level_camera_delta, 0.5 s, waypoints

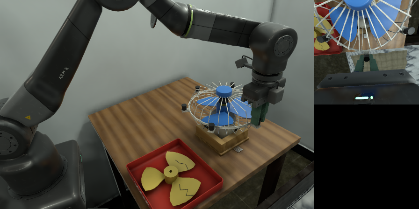R 247 402 487, 0 100 0, 86 1 51, 16. Camera 571, -6 55 83, 99 11 0

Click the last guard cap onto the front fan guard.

R498519500500500500493
